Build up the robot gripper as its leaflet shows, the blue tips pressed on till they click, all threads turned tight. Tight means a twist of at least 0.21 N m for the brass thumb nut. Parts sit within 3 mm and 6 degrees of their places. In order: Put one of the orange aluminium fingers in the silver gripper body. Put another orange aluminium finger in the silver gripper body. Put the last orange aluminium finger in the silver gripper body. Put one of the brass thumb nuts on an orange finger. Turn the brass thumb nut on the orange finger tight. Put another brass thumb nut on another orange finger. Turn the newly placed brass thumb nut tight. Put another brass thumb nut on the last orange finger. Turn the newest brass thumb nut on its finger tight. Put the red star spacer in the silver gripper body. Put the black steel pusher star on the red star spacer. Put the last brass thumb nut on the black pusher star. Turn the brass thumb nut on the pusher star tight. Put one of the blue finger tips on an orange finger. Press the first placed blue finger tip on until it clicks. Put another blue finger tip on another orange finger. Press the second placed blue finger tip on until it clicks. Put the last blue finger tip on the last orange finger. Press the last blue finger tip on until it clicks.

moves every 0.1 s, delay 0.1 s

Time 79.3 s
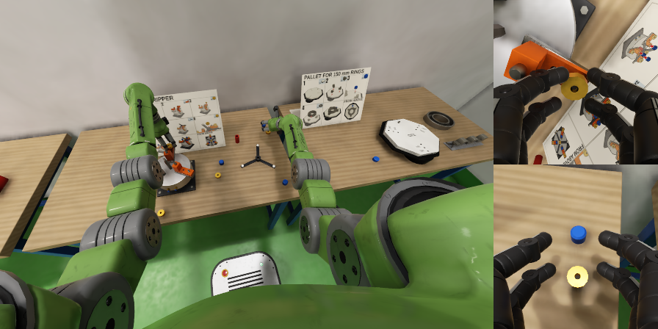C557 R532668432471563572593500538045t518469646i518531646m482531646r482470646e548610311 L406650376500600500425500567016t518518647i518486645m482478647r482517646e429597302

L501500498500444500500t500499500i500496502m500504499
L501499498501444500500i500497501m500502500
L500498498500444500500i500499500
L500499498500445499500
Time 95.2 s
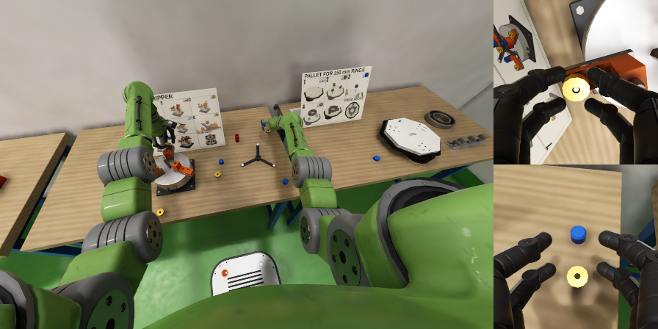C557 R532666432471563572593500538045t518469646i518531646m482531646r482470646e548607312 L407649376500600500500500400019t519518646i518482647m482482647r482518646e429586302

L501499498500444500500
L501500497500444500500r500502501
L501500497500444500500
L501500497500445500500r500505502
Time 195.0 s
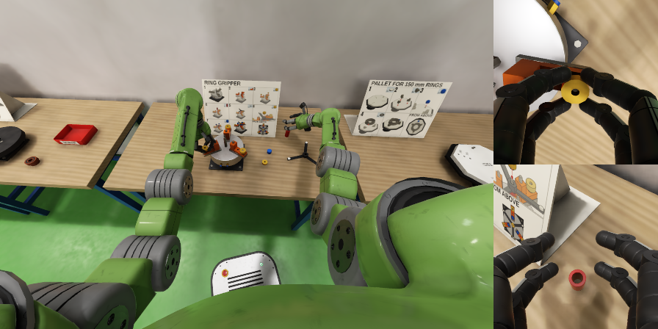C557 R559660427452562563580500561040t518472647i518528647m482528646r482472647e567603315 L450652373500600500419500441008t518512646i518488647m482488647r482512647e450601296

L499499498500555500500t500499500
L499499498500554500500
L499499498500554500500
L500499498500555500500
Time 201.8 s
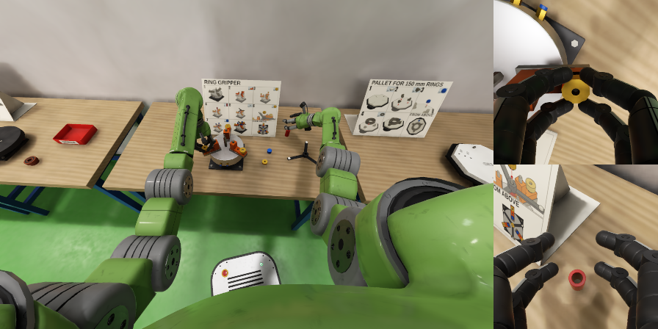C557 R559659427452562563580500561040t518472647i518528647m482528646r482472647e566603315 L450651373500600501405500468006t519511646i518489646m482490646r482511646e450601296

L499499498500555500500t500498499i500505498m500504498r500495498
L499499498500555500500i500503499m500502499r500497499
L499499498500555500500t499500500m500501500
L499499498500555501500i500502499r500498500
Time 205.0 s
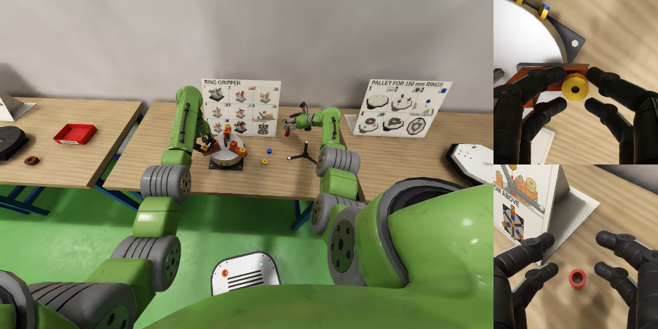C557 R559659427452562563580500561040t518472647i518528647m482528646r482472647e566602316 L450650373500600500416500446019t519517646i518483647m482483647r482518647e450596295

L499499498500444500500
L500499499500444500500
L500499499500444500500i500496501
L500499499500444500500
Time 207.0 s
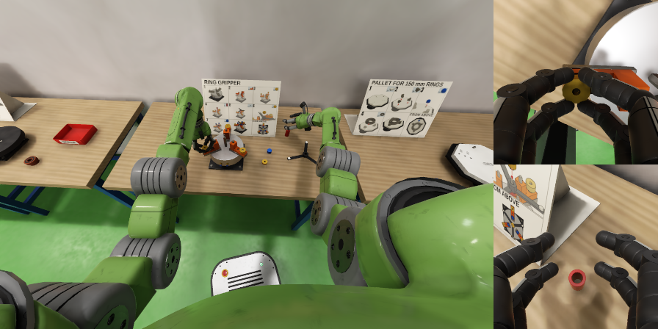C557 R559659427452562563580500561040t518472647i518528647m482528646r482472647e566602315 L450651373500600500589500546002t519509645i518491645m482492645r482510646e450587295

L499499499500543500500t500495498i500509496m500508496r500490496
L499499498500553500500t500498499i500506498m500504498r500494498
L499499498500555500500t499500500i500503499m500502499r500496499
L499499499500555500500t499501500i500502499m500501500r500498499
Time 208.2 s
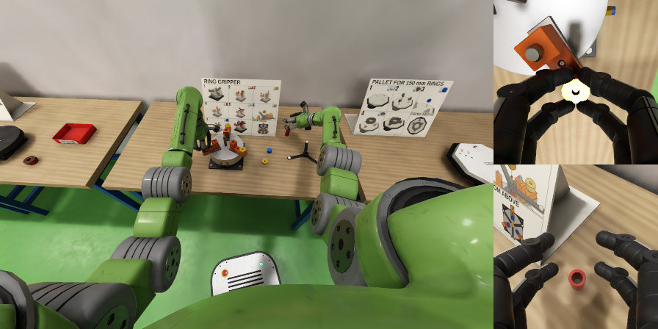C557 R559658427452562563580500561040t518472647i518528647m482528646r482472647e566601315 L450650373500600501488501401002t519509645i518490646m482492645r482509646e450597295

L499499498500555500500t499500500i500503499m500501500r500497499
L500499498500555500500t500501500i500501499m500500499r500499499
L500499498500555500500m500499500
L499500498500555501500t500501500r500499499
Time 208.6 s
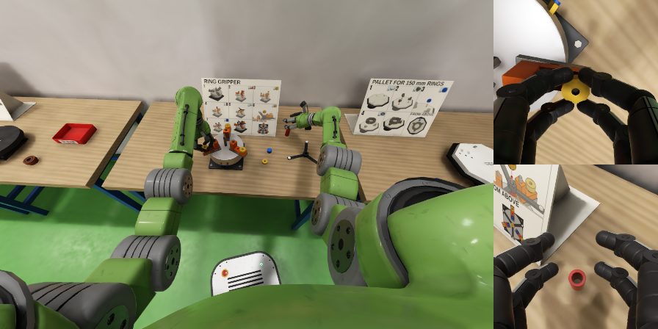C557 R559658427452562563580500561040t518472647i518528647m482528646r482472647e567601315 L450650373500600501414500449004t519510645i518490646m482491645r482510646e450600296

L499499498500555501500t499499500i500504499m500503499r500496499
L500499498500554500500t499496498i500509497m500508497r500492497
L499500498500554500500t500494498i500511496m500510496r500490496
L499499498500555500500t500495498i500509496m500507497r500491496
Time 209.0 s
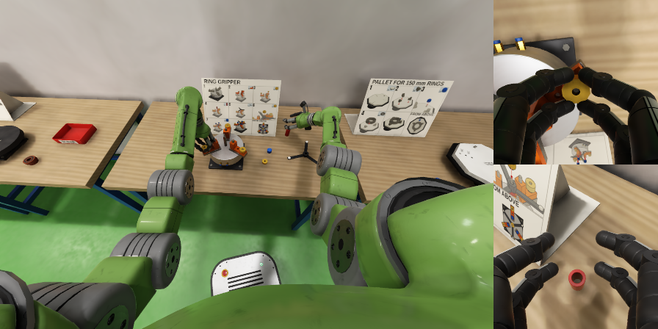C557 R559658427452562563580500561040t518472647i518528647m482528646r482472647e566601315 L450650373500600500402500518003t519510645i518490645m482492645r482509646e450603296

L499499498500555500500t500496499i500507497m500505498r500493497
L499499498500555500500t499498499i500505498m500504499r500495498
L499499498501555500500t499499499i500504498m500502499r500496498
L499499498501555500500t499500500i500502499m500501500r500498499
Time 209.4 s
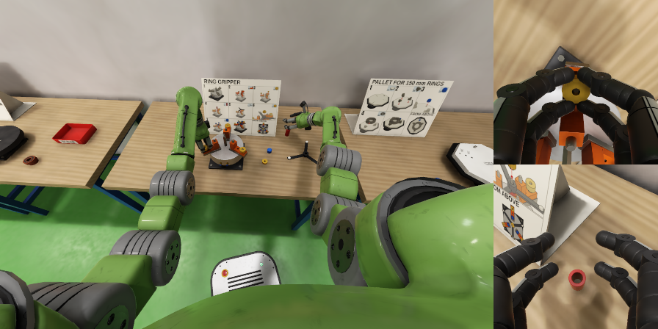C557 R559658427452562563580500561040t518472647i518528647m482528646r482472647e566601315 L450651373500600500455500589002t519509645i518491645m482492645r482509645e450606297

L499499498500554500500m500500499
L499499499500554500500t500498500i500504499m500502499r500496499
L499500499500551500500t500498499m500503499r500495498
L499499498501532500500t500501500i500502499m500501500r500498499
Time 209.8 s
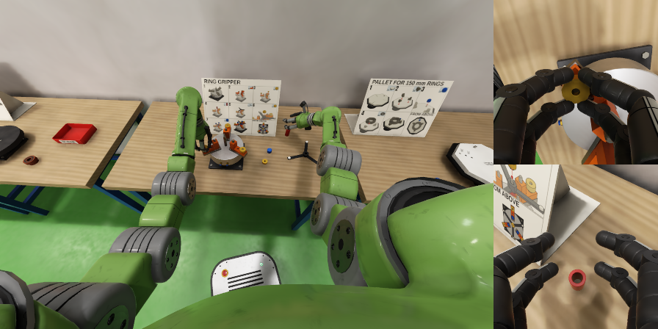C557 R559658427452562563580500561040t518472647i518528647m482528646r482472647e566601315 L450651373500600500534500594003t519509646i518490646m482491645r482509646e450608298

L499499498501512500500t500505501i500496500m500495501r500504500
L499499498500502500500t499508501i500493501m500492501r500508501
Li500492501m500491501r500508501
Lt500505500i500495501r500508501
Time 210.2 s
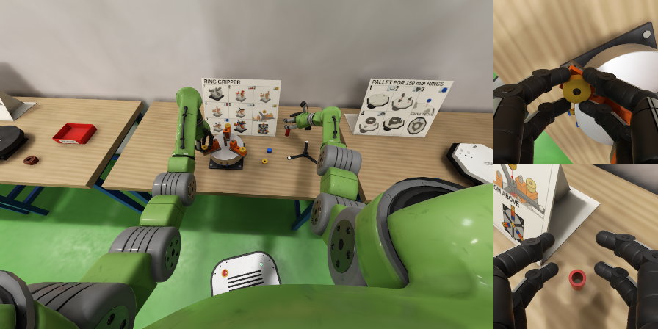C557 R559658427452562563580500561040t518472647i518528647m482528646r482472647e566601316 L450651373500600500551500586014t518515646i518486646m482486646r482512646e450609298

L500499500500498500500t500501500r500508501
L500497500500491500500r500508501
L500495499500481500500r500509502
L501497499500466500500
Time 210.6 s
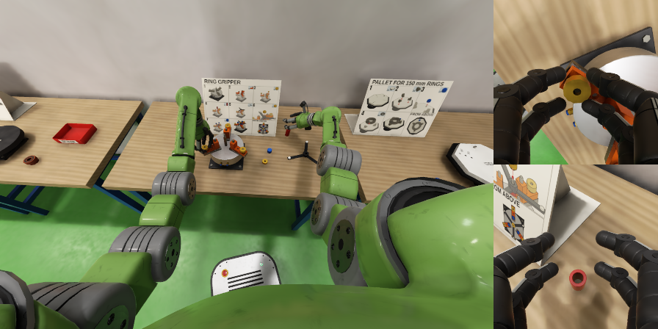C557 R559658427452562563580500561040t518472647i518528647m482528646r482472647e567601316 L450650373500600500544500590019t518518646i518482647m482482646r482515646e450608298

L501498499500451500500r500507502
L501499498500445500500
L500499498500443500500r500500501
L499499498500444500500r500496499
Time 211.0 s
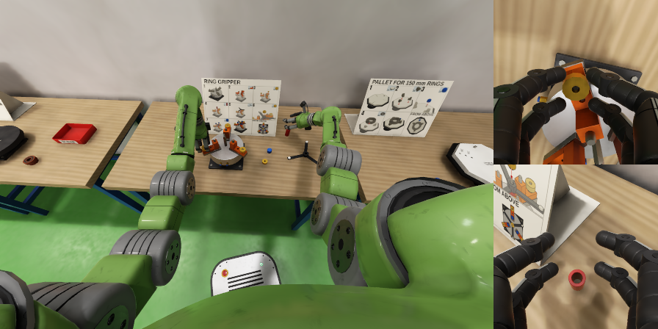C557 R559658427452562563580500561040t518472647i518528647m482528646r482472647e567601315 L450649373500600500475500597019t518517646i518482647m482482646r482522648e450606297

L498499498500444500500r500495499
L499499498500444499500
L499499499500444499500
L499500498500444500500
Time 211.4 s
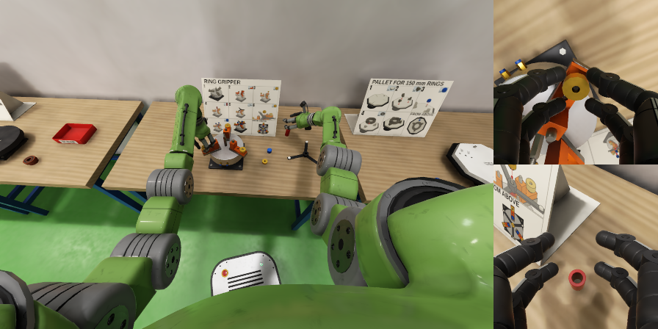C557 R559658427452562563580500561040t518472647i518528647m482528646r482472647e567601315 L450649373500600500411500545019t518517646i518482647m482482646r482518647e450602296

L500499499500444500500
L501500499500445500500
L501500500500445500500m500498501
L501500499500444500500
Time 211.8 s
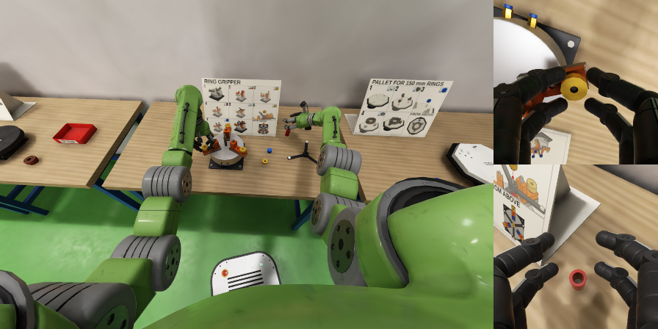C557 R559658427452562563580500561040t518472647i518528647m482528646r482472647e567601316 L450649373500600500406500465019t518517646i518482647m482484646r482518647e450597296

L499499499500444500500
L499499498501444499500
L500499498501444499500i500495501
L500499499500444500500i500495501
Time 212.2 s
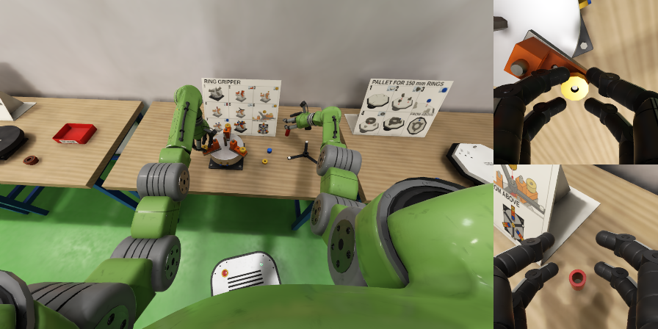C557 R559658427452562563580500561040t518472647i518528647m482528646r482472647e567601316 L450649373500600500454500411015t518517646i518486646m482482647r482518647e450593295

L500499499499444500500i500495501
L499499499500444500500i500499500
L499500498500444500500
L499499498501444500500i500501500
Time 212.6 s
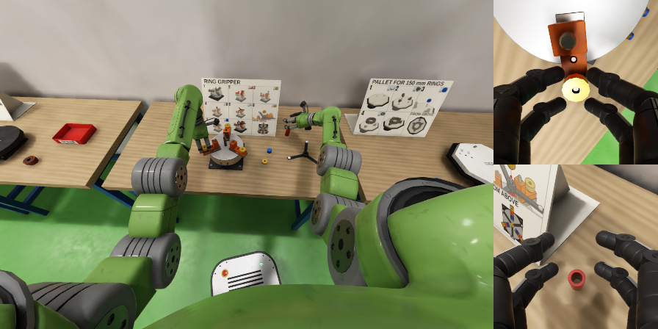C557 R559658427452562563580500561040t518472647i518528647m482528646r482472647e566601315 L450649373500600500545500411020t518517646i518481647m482482647r482518647e450587295

L499498498501445500500i500501500
L499499498500445499500
L499499498500444499500
L499499499500444500500
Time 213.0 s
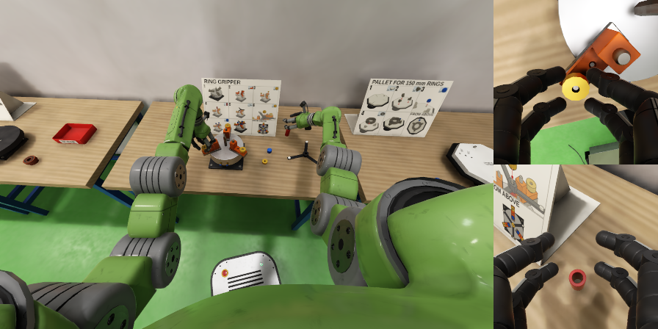C557 R559658427452562563580500561040t518472647i518528647m482528646r482472647e567601316 L450649373500600500596500473019t518517646i518482647m482482647r482518647e450586295

L500500499500446500500t500498500i500503500m500503500r500497500
L500502498500459500500t500495500i500505500m500505500r500495500
L499503498500474500500i500505500m500505500r500495500
L499502498500487500500t500498499i500504498m500504498r500495498
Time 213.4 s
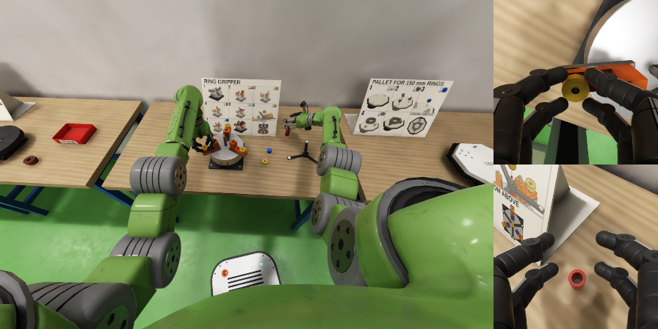C557 R559658427452562563580500561040t518472647i518528647m482528646r482472647e566601315 L450650373500600500592500540013t518514646i518485647m482485647r482515647e450586295

Lt500489496i500517493m500517493r500483493
Lt500486494i500520491m500520491r500479491
Lr500482492
L499499498501504500500t500493497i500512495m500511495r500487494e500504501
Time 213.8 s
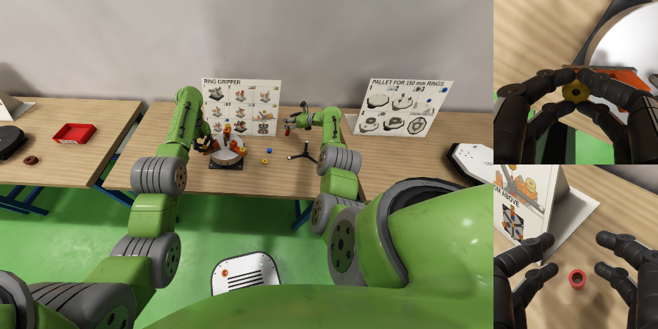C557 R559658427452562563580500561040t518472647i518528647m482528646r482472647e567601315 L450651373500600500588500547000t519508645i518492644m482493644r482508645e450586295

L499499499501523500500t500496498i500509496m500508496r500490495
L499499499500543500500t499497498i500508497m500507497r500491496
L499499499500553500500t499498499i500507498m500506498r500492497
L500499499500555500500t499497499
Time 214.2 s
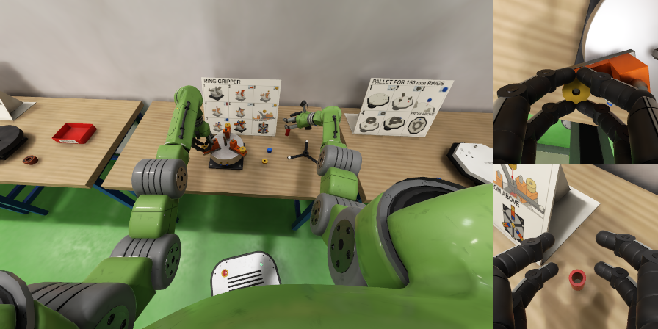C557 R559658427452562563580500561040t518472647i518528647m482528646r482472647e566601315 L450650373500600500600500505001t519508645i518492645m482493644r482509645e450588295

L500499498500555500500i500508496m500507497r500491496
L500499498500555500500i500507496m500507497
L500499498500555500500t500498499i500506497m500505498r500493497
L500499498500555500500t500499499i500504498m500504498r500495497
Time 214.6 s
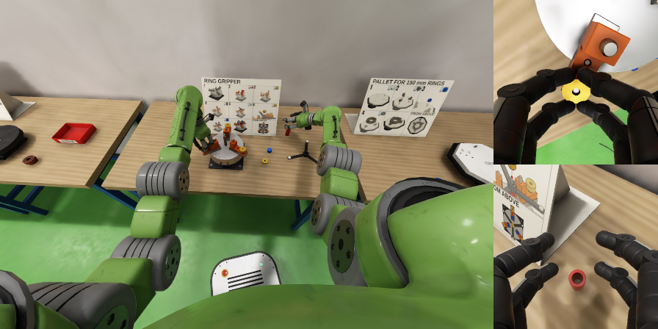C557 R559658427452562563580500561040t518472647i518528647m482528646r482472647e567601315 L450650373500600500572500431001t519508645i518491645m482492645r482509645e450591295

L499499498500555500500i500504499m500503499r500495498
L499499498500554500500
L499499498500554500500t499496499i500508497m500507497r500491497
L499499498500555500500t499495498i500509496m500508496r500490496
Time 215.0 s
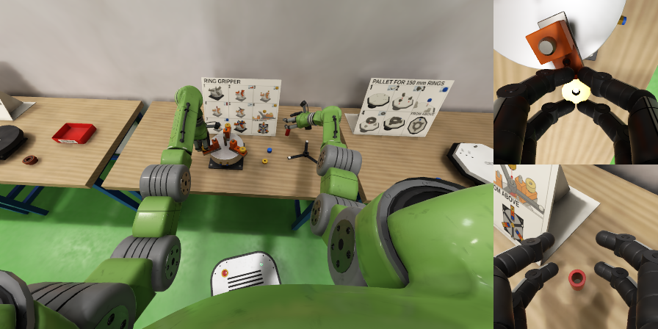C557 R559658427452562563580500561040t518472647i518528647m482528646r482472647e567601315 L450650373500600500499500400002t519509645i518491645m482492645r482509645e450595295

L499500498500555500500t499496498
L499499498500555500500t499497499i500507497m500506498r500492497
L499499498500555500500t499499499i500505498m500505498r500494497
L499499498500555500500m500504498
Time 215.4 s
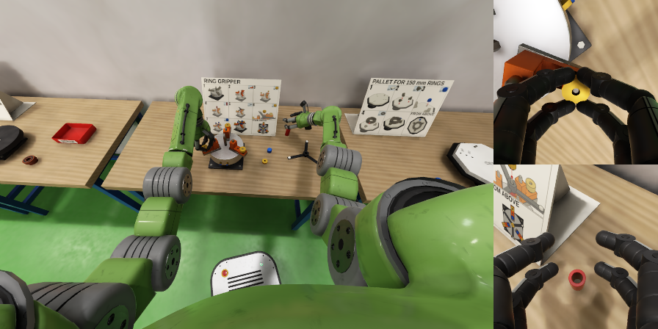C557 R559658427452562563580500561040t518472647i518528647m482528646r482472647e566601315 L450650373500600500426500433001t519508645i518491645m482492645r482509645e450598296

L499499498500554500500t500499499i500504498m500504498
L499499498500554500500t500498499i500506498m500505498
L499499498500555500500t500495498i500509496m500508496r500490496
L499499498500555500500t499494498i500511495m500510496r500488495
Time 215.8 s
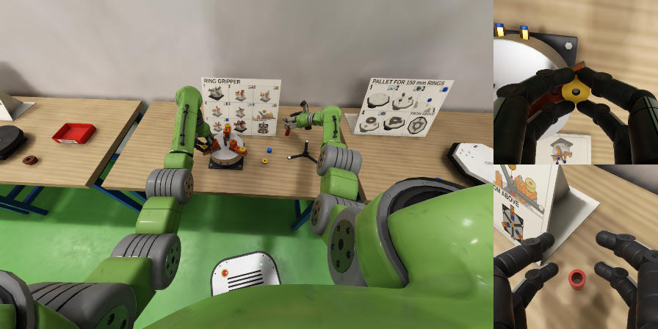C557 R559658427452562563580500561040t518472647i518528647m482528646r482472647e566601315 L450650373500600500400500508002t519509644i518491645m482492645r482509645e450601296

L499499498500555500500
L499499498501554500500i500510496m500509496r500489495
L499499498501554500500t499497499i500508497m500507497r500491496
L499499498500555500500t500498499i500506498m500506498r500493497
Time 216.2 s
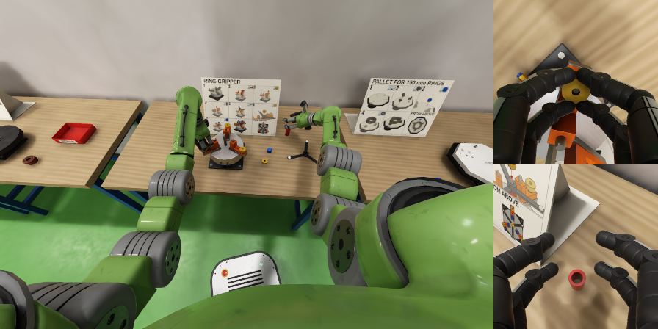C557 R559658427452562563580500561040t518472647i518528647m482528646r482472647e566601315 L450650373500600500438500578000t519508645i518492645m482493644r482508645e450604297

L499499498500555501500t500499499i500505498m500504498r500494498
L499499498501555500500t499500499i500504498m500503498r500495498
L499500498500555500500t499500500i500503499m500502499r500496498
L499500499500551500500
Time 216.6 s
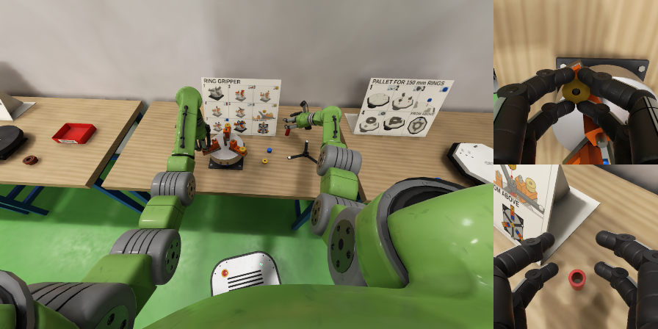C557 R559658427452562563580500561040t518472647i518528647m482528646r482472647e566601315 L450650373500600500515500599002t519509645i518491645m482492644r482509645e450607297

L499499499500532500500t500501500i500500499m500499500r500499499
Lt500505501i500495501m500495501r500504501
Lt500508502i500492502m500491502r500508502e501509503
Lt500507502i500492502m500491502e500510503
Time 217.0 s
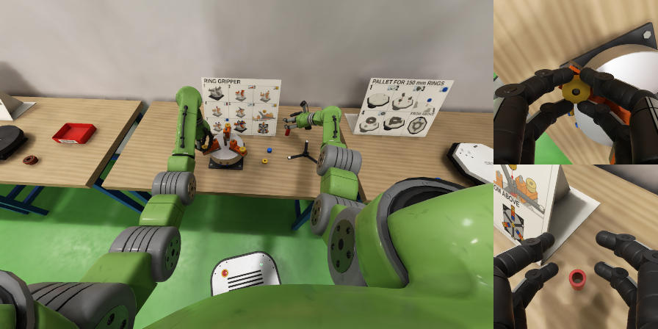C557 R559658427452562563580500561040t518472647i518528647m482528646r482472647e566601316 L450650373500600500551500586008t519512645i518489645m482489645r482510645e450608298

Lr500509501
L500500499500500500500i500498500m500498500r500510501
Lr500511502
L500499499500498500500r500511502
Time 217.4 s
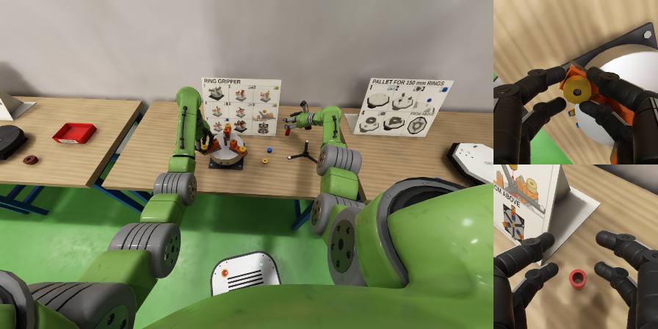C557 R559658427452562563580500561040t518472647i518528647m482528646r482472647e567601316 L450650373500600500552500586019t519518647i518483647m482482646r482512645e450610299

L500497500500491500500r500512502
L501495500500481500500r500512502
L501496500500465500500r500511502
L501498499500451500500r500511502
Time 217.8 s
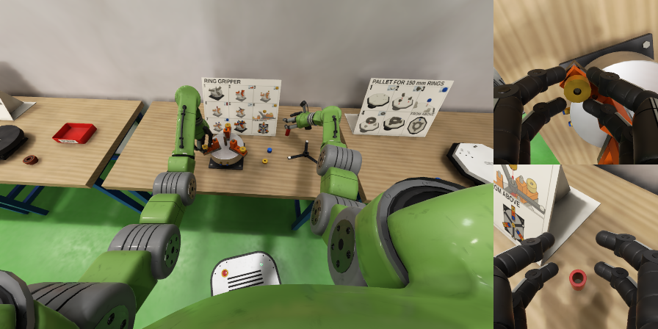C557 R559658427452562563580500561040t518472647i518528647m482528646r482472647e567601316 L450649373500600500534499594019t519518647i518483647m482483646r482517646e450609299

Re500498502 L501499499500444500500r500509502e501497501
L501500498500443500500r500499500
L500499498500444500500r500493499
L499499497500444500500
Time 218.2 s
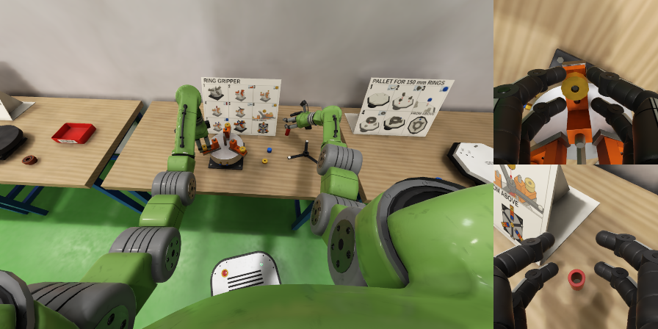C557 R559657427452562563580500561040t518472647i518528647m482528646r482472647e566600315 L450649373500600501455499589019t519518647i518483647m482483646r482524648e450608298

L499499498500444499500r500495499
L499499498500444499500
L499499499500444500500
L500500499500444499500
